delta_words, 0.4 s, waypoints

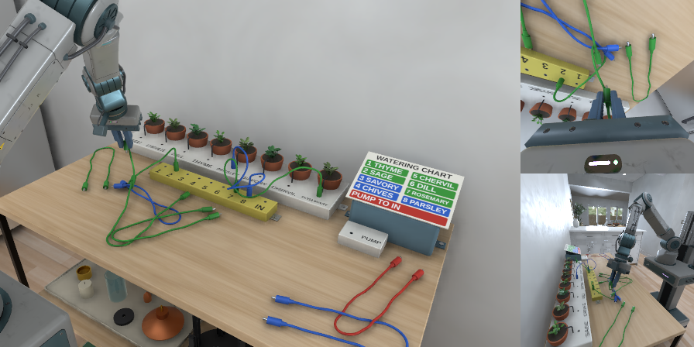R -338 502 992, 0 92 40, -100 0 -1, 13. Base. Camera 625, 2 51 86, 100 -4 0

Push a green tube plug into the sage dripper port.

R left 26 away 153 tipaway 15 cw 5 tipright 1 close 13 B500500500
